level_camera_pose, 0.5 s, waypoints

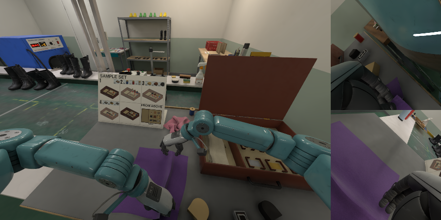R 29 461 283, 1 100 -1, -98 2 21, 29, tips 15 25 124, 22 69 125, 4 69 125. L -18 464 89, 0 100 0, -98 0 21, 0, tips 16 -43 122, 20 -57 125, 4 -57 125. Base. Head 0 37. Camera 489, 0 60 80, 100 0 0
R507615321501600499402502521029t500500500i500500500m500500500 L495616272500600500402500521000t500500500i500500500m500500500 B500500500 E500500

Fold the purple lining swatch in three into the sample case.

R507615321501600499402502521037t500496500i500503500m500503500 Lt500493497i500508497m500503499
